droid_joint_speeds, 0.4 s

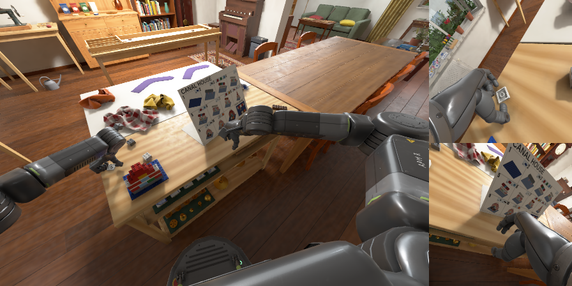R joints 84 56 -89 121 -131 68 -117, 468 -184 133, 0 0 -100, 99 17 0, 42, tips 15 18 124, 24 75 126, 6 75 125, -10 40 66, -21 39 60. L joints 72 39 -88 74 46 -94 122, 548 359 6, 0 0 -100, -12 -99 0, 28, tips 16 -17 107, 16 -76 108, 6 -44 74, -10 -40 66, -22 -39 60. Torso joints 280. Base. Head -13 46. Camera 96 -19 587, 64 -16 -75, -23 -97 1

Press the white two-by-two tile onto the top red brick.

[0.00, 0.00, 0.00, 0.00, 0.00, 0.00, 0.00, 0.56, 0.000, 0.000, 0.000, 0.000, 0.000, 0.000, 0.000, 0.000, 0.000, 0.000, 0.000, 0.000, 0.000, 0.000, 0.000, -0.04, -0.04, 0.00, -0.07, -0.01, 0.04, 0.00, 0.71, 0.000, 0.000, 0.000, 0.000, 0.000, 0.000, 0.000, 0.000, 0.000, 0.000, 0.000, 0.000, 0.000, 0.000, 0.000, 0.000, 0.000, 0.000, 0.000, 0.00, 0.00]
